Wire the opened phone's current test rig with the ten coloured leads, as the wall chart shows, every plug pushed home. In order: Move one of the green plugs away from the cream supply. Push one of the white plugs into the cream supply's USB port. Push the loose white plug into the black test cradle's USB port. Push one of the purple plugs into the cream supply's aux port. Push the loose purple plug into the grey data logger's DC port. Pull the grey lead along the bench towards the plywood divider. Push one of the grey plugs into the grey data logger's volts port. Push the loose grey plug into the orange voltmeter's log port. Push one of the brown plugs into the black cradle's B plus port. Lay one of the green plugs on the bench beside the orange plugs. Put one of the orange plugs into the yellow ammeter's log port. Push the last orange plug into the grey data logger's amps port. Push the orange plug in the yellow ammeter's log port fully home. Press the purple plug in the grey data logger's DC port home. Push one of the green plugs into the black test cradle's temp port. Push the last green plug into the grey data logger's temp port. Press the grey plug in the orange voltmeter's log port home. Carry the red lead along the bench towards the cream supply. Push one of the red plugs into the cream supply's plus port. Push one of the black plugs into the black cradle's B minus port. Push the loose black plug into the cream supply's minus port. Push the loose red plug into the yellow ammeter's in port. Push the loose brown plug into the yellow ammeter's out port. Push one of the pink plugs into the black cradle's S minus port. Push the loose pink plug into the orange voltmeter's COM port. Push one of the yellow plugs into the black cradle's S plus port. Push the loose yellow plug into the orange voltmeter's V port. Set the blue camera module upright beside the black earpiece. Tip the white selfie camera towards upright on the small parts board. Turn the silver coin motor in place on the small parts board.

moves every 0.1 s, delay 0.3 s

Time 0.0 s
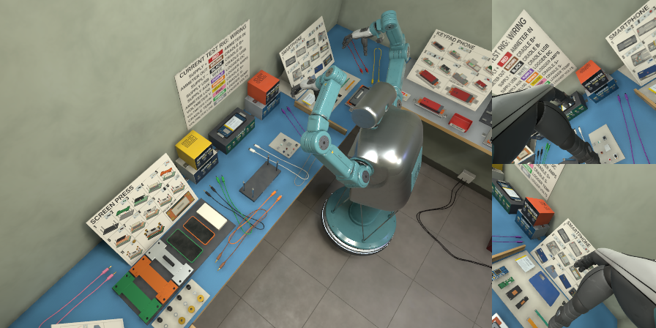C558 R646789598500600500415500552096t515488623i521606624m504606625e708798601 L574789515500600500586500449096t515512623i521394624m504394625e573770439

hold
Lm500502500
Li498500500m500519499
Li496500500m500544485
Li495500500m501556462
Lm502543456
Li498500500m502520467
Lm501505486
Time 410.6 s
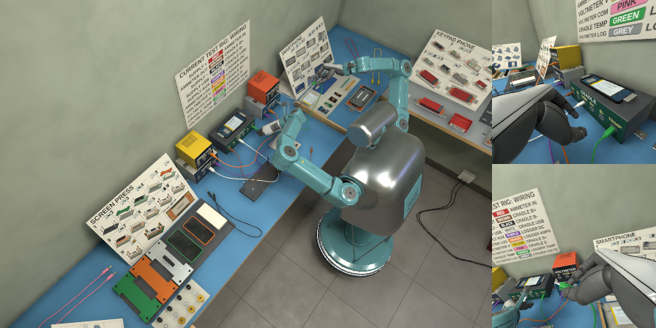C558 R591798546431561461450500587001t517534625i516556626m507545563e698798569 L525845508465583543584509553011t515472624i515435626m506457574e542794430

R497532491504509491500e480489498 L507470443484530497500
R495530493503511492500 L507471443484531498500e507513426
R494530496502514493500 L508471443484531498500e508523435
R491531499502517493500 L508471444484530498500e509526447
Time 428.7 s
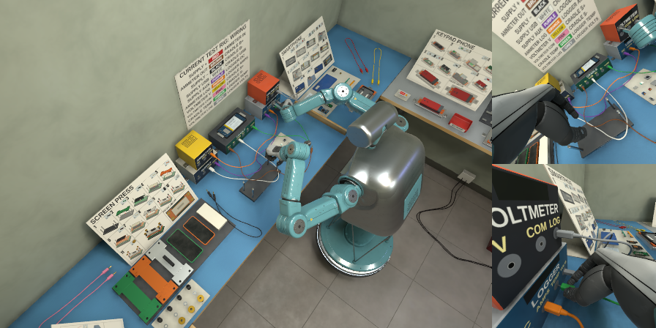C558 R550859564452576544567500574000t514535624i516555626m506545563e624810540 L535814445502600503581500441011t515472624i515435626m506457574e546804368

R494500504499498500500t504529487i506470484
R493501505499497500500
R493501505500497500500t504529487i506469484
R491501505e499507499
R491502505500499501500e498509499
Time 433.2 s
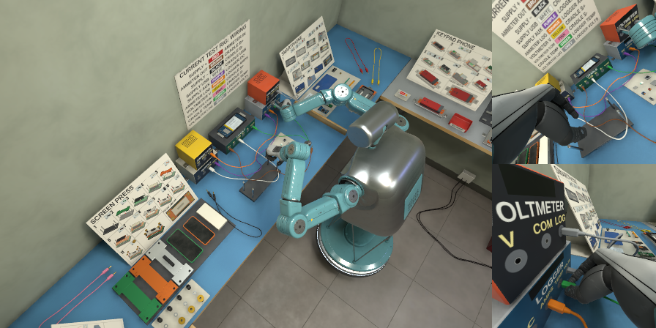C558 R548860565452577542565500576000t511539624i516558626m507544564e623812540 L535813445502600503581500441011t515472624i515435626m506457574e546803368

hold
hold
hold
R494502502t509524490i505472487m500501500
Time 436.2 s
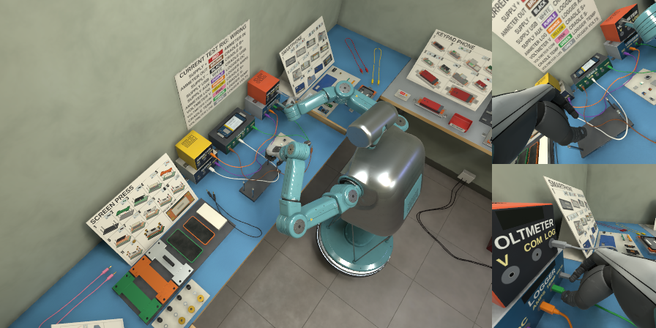C558 R553853560451576542565500576011t515528624i516566626m506544574e627812545 L535814445502600503581500441011t515472624i515435626m506457574e546804368

R520478471e508461492
R518467478e509456488
R512457490e514452485
R505454502e513463488
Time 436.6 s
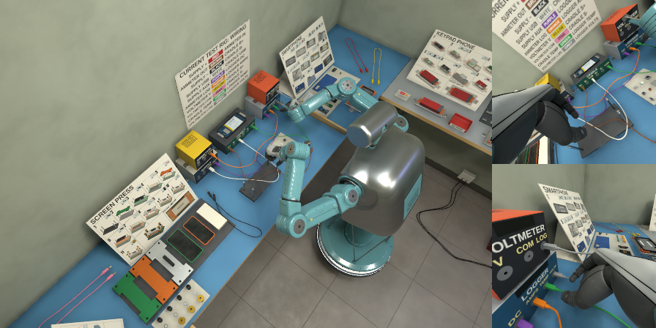C558 R559847552450576542565500576011t515528624i516566626m506544574e629801543 L535814445502600503581500441011t515472624i515435626m506457574e546804368

R498457512
R492472525
R487488534
R485502533
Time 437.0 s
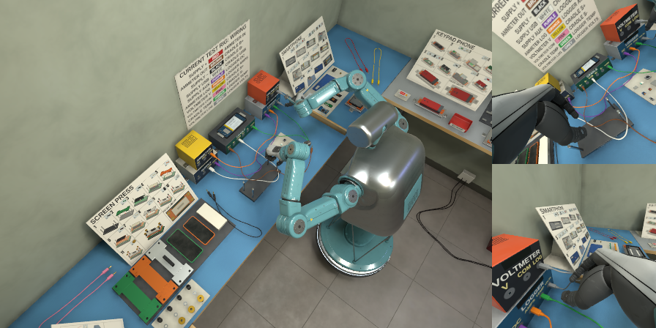C558 R561827553451576542565500576011t515528624i516566626m506544574e634786539 L535814445502600503581500441011t515472624i515435626m506457574e546804368

R485508528
R488513519
R491514511
R493515507
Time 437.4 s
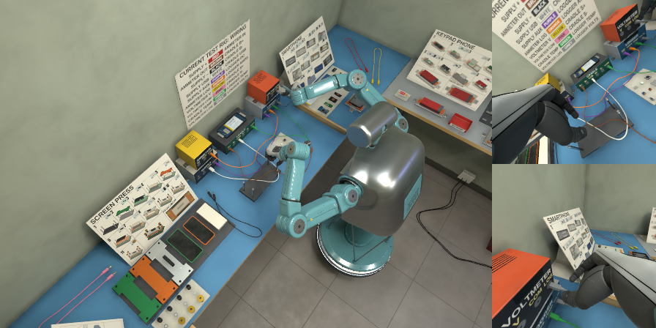C558 R556827565451577541565500576011t515528624i516566626m506544574e633789540 L535814445502600503581500441011t515472624i515435626m506457574e546804368

R494513505
R496508503
hold
hold
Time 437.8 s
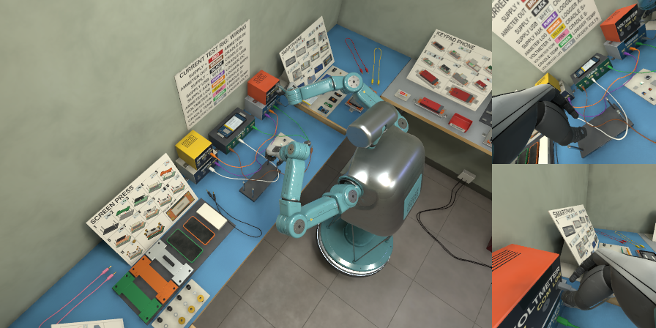C558 R553833568451577542565500576011t515528624i516566626m506544574e630793540 L535814445502600503581500441011t515472624i515435626m506457574e546804368

hold
Rt500505500i500495500
hold
Ri500494500
Rt500504500i501494500
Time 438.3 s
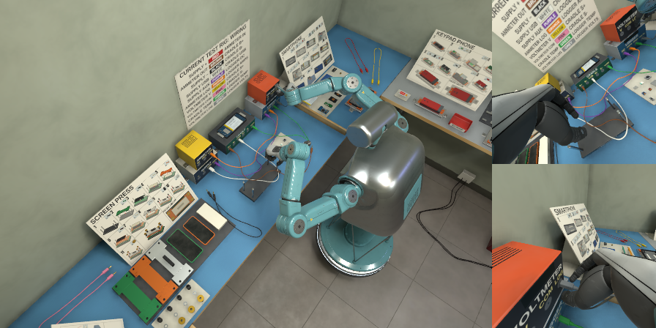C558 R552834569451576542565500576008t515530624i516564626m506544574e630793540 L535814445502600503581500441011t515472624i515435626m506457574e546804368

Rt500504500i501494500
Rt500504500i501494500
Rt500501500i500497499
Rt500509497i501489496m500500499
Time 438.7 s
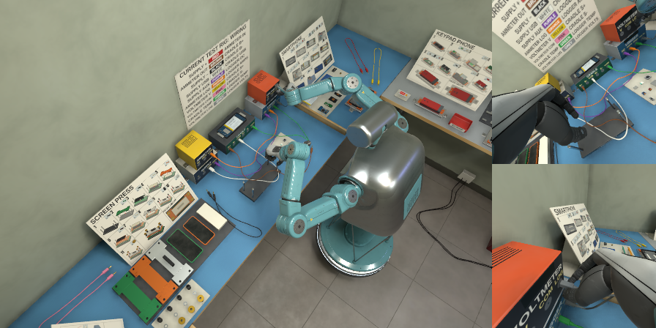C558 R552834569451576542565500576002t515535624i516559626m506544574e630793540 L535814445502600503581500441011t515472624i515435626m506457574e546804368

Rt502518493i503481491m500500497
Rt503524489i505475488
Rm500500497
Rm500500497
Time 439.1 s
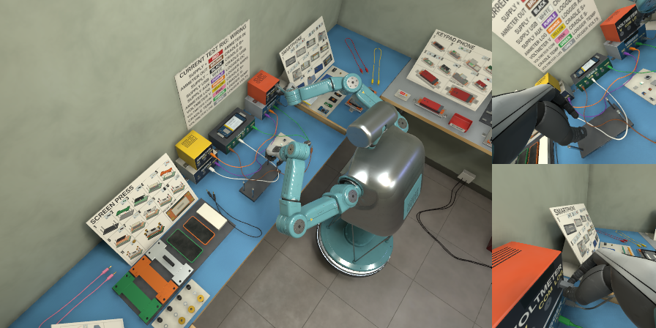C558 R552834569451576542565500576000t515536624i516557626m506544573e630793540 L535814445502600503581500441011t515472624i515435626m506457574e546804368

Rt502523491m500500497
Rm500500497
hold
Rm500500497
R499500500
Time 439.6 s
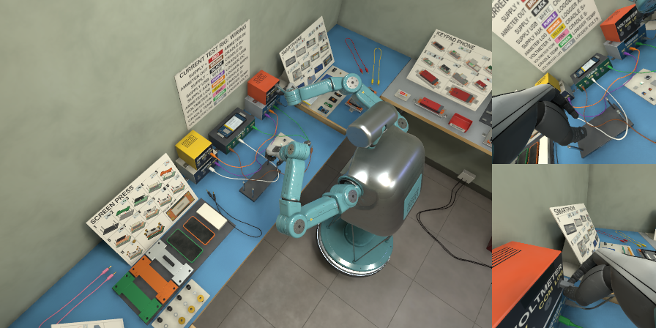C558 R552834569451576542565500576000t516536624i516556625m506544568e630794540 L535814445502600503581500441011t515472624i515435626m506457574e546804368

R497500500
R496500501m500500497
R494501501
R493501501
R492501501
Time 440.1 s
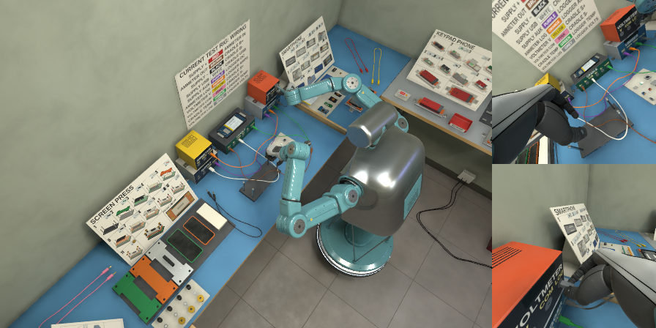C558 R552834569451577542565500576000t515537624i516556625m506544565e629794540 L535814445502600503581500441011t515472624i515435626m506457574e546804368

R492501501
hold
R494501501
hold
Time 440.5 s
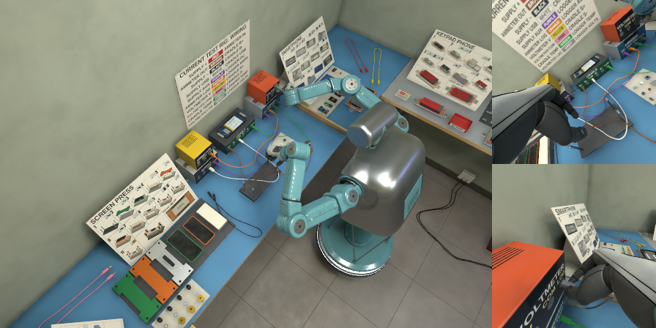C558 R551834569452577542566500576000t514539623i516558626m506544563e628795539 L536813445502600503581500441011t515472624i515435626m506457574e546804368

Rt505520492i505473488m500501499
R497501501t503510496i503486495
R502501500t500499500i500499500m500499500
R504501500i500501500m500499501
Rt499499500i499501500
R504497499t499499500i499502500
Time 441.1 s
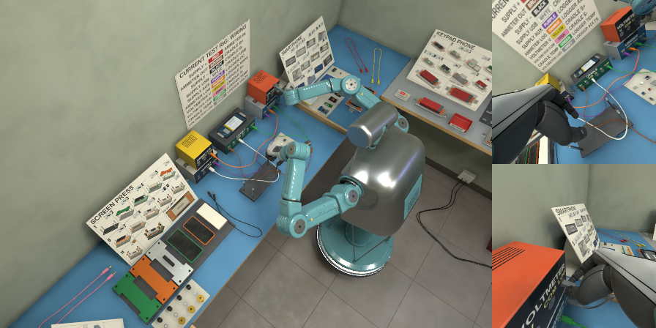C558 R551834569451577542565500576000t514538623i516559626m506545563e629794539 L535814445502600503581500441011t515472624i515435626m506457574e546804368

R506492496t499498500i499502500
R513484491t500493500i499506499m500499503
R520477485t502492500i500504499m500497504
R529473481t502494500m500500507
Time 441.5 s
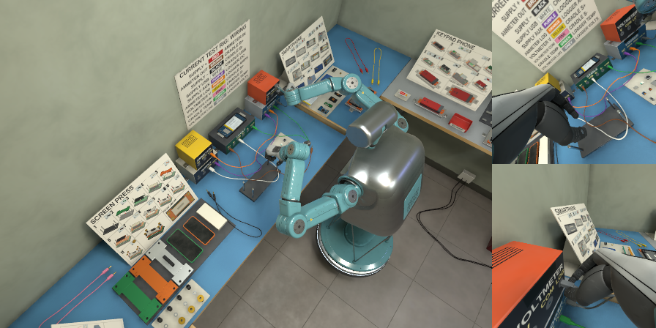C558 R552833568451576542565500576002t513536624i515561626m506544564e630793540 L535814445502600503581500441011t515472624i515435626m506457574e546804368

R537473479t501497501m500500505
R544480483500502499500e530476509
R550491494500505499500m500500502e533476508
R552504507499509499500m500500502e534484513
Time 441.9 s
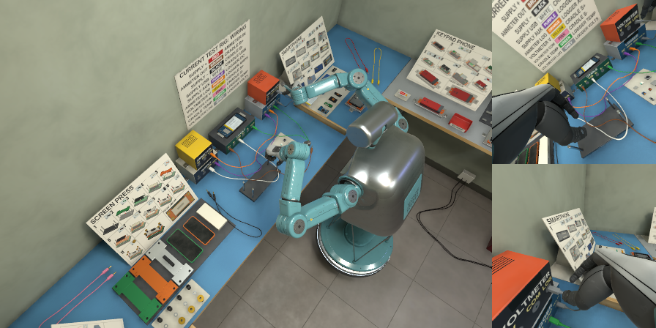C558 R564822560450576542565500576011t515528624i515566625m507543570e639784543 L535814445502600503581500441011t515472624i515435626m506457574e546804368

R550516519499511499500m500500502e530497519
R547524526499512499500m500500502e528506523
R546526528500512499500m500501502e527509523
R543524526500511499500
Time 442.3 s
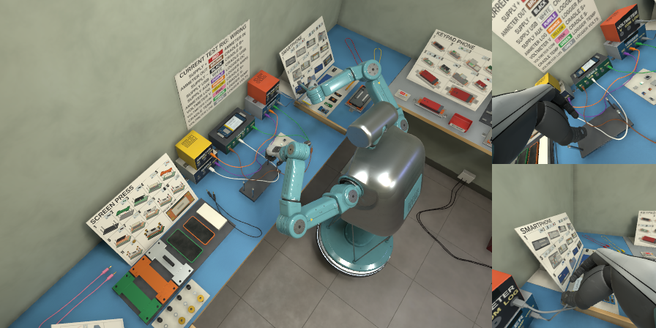C558 R583821561454576546571500571011t515528625i515566625m507543572e653777549 L535814445502600503581500441011t515472624i515435626m506457574e546804368

R539522523500510499500
R531518518499508500500
R521512513500506500500
R513507507
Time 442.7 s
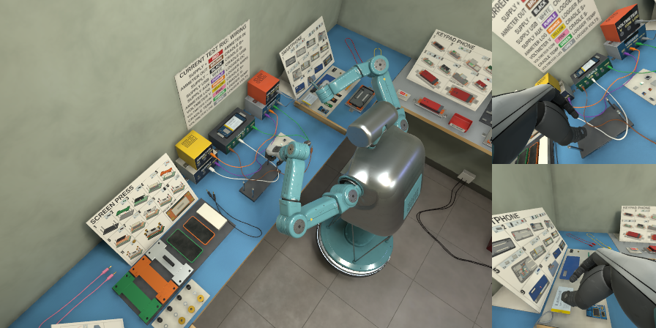C558 R602831572462576552581500559011t515528625i515566625m507543574e664781558 L535814445502600503581500441011t515472624i515435626m506457574e546803367

hold
hold
hold
B500497496
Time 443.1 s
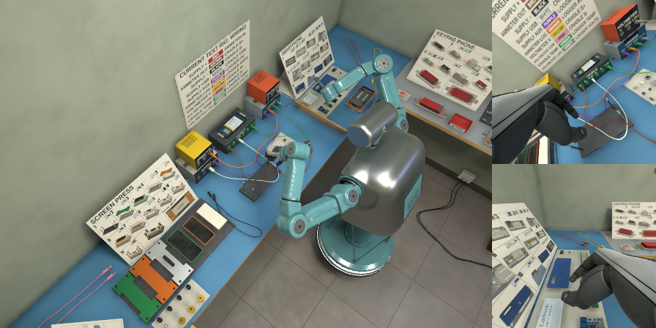C558 R610836577465576555585500553012t515528625i515566625m507543574e669784561 L535814445502600503581500441011t515472624i515435626m506457574e546804367

B502488484
B503474468
B504462453
R502501503499500500500 B504453442
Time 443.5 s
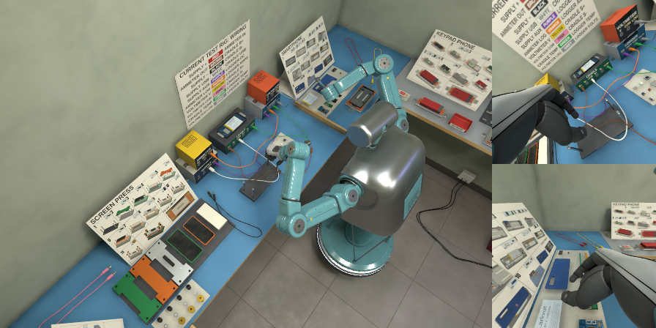C558 R614836579467576556586500551012t515528625i515566625m507543574e672784562 L536814449502600503580500439011t515472624i515435626m506457574e546804372

B505447435
B505445433
B504448435
B504454442
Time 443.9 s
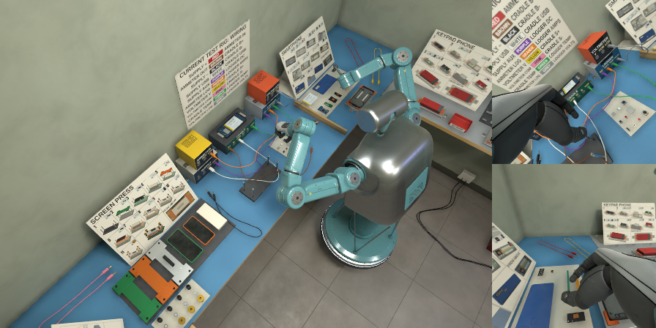C558 R652836603477577560593500536012t515528625i515566625m507543574e706784577 L553814488503600502568500427011t515472624i515435626m506457574e550804409

B503463453
B503474467
B501488484
hold
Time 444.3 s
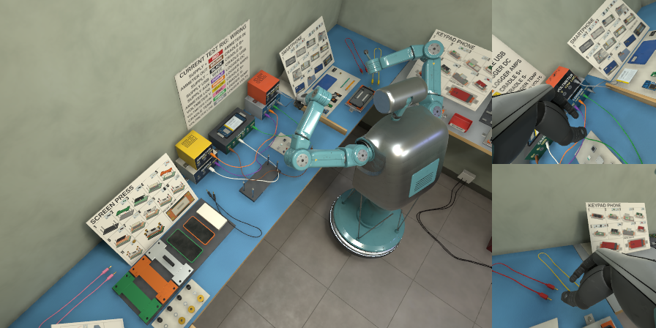C558 R699836622488577563598500518012t515528625i515566625m507543574e744784585 L581814528503600501553500415011t515472624i515435626m506457574e561803448

hold
hold
hold
hold
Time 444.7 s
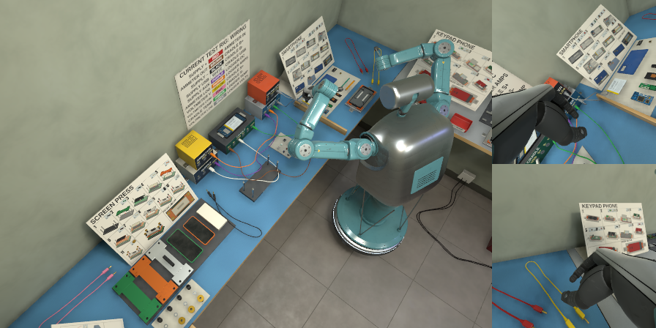C558 R702836623489577563599500517012t515528625i515566625m507543574e750784586 L582814530503600502552500415011t515472624i515435626m506457574e563803454

hold
R496506503
R491513506
R484522511
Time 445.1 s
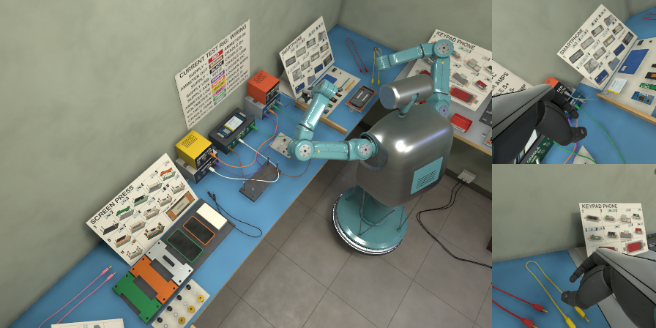C558 R702836623489577563599500517012t515528625i515566625m507543574e750784586 L583814530503600502552500415011t515472624i515435626m506457574e563803454

R479529515
R477533516
R477532516
R482525512
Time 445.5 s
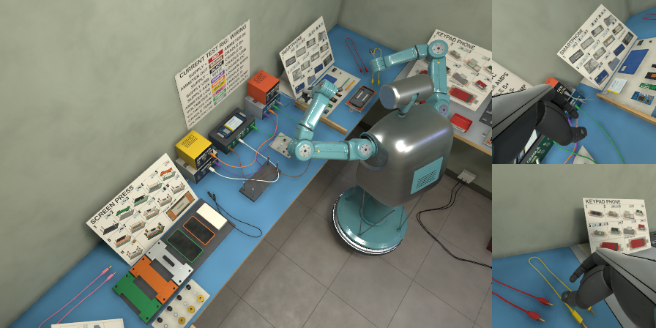C558 R696845627490577563599500517012t515528625i515566625m507543574e743788589 L583814530503600502552500415011t515472624i515435626m506457574e563803454

R488517508
R494508504
R499502501500499500500
hold
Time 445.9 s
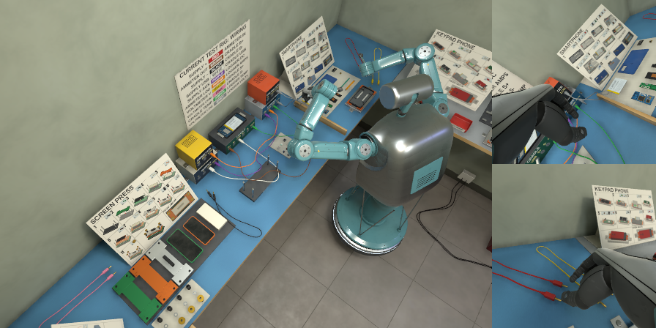C558 R689855633490577563599500516012t515528625i515566625m507543574e733795592 L583814530503600502552500415011t515472624i515435626m506457574e563803454

hold
R498503506
R497507514500501500500
R495512521500502500500
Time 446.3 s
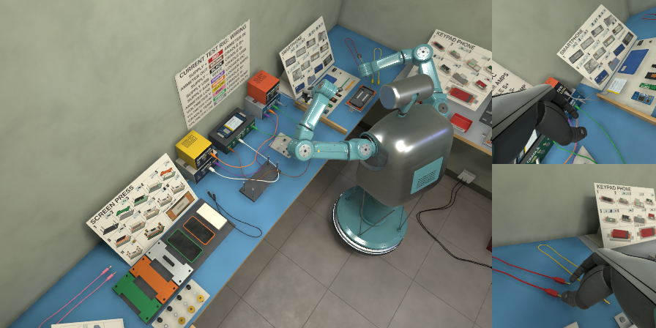C558 R688856633489577563599500517012t515528625i515566625m507543574e733795592 L583814530503600502552500415011t515472624i515435626m506457574e563803454

R495514524
R496514519501501501500
R498513512501501501500
R499512506
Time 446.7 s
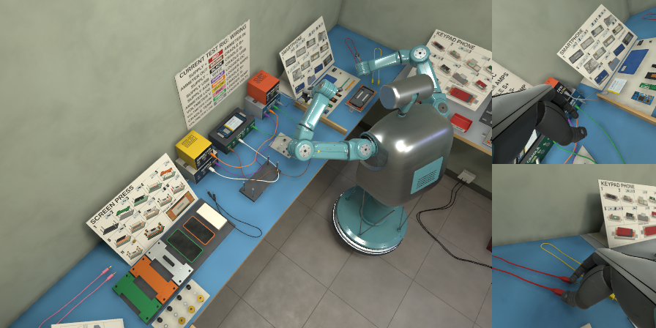C558 R687860641491577563599500515012t515528625i515566625m507543574e730799593 L583814530503600502552500415011t515472624i515435626m506457574e563804454

R500510504
R500506501
R500502500
hold
